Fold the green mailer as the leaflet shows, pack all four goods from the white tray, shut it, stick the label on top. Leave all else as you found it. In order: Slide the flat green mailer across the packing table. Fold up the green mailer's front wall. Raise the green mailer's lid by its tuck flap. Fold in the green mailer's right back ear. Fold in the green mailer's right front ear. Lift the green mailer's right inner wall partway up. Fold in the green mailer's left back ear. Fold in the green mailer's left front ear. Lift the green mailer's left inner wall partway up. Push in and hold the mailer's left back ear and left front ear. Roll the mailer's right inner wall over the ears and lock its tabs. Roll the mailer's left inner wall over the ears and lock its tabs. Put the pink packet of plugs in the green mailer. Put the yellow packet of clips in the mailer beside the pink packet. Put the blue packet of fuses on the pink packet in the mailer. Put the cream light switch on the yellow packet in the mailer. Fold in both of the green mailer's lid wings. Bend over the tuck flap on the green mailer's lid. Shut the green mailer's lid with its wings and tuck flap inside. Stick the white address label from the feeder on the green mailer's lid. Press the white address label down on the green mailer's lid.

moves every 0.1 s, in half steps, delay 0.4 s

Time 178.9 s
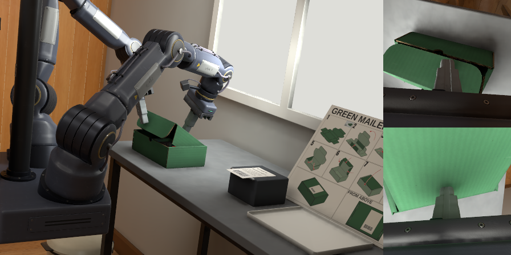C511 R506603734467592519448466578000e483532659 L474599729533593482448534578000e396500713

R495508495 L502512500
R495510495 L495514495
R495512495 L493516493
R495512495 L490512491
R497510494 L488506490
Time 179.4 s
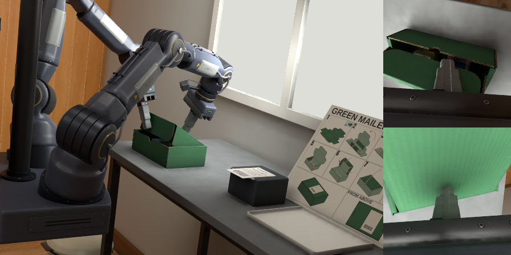C511 R506603734467592519448465578000e483531659 L477604731533593482448534578000e403501713

R497510496 L486502488
R497510496 L482496487500502500500
R497510496 L482476487495504507500
R497512496 L486458490490506514500
L511464506
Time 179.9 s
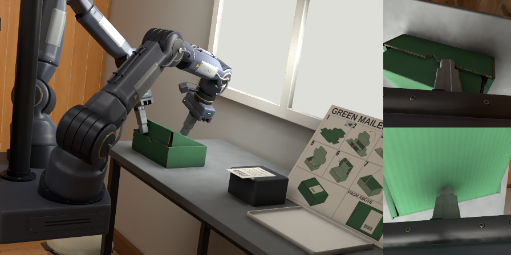C511 R505605734467592519448465578000e483531659 L475607729533593482448534578000e402501714

R497510496 L534482523499502504500
L538504524
R497510496 L529518516
L517526507
R493510495 L510526500
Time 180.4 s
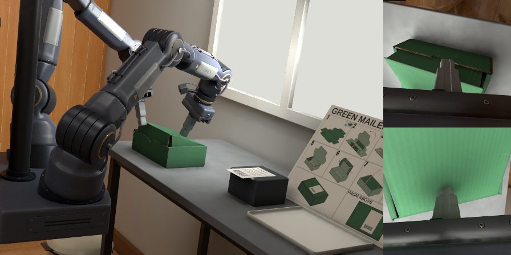C511 R505605733467592519448465578000e483531659 L474600729527594477448534578000e399501713

R491506497 L506524497
R493498497 L504520497
R496482499 L504514497
R500468498 L499512496
R500474498 L499510496
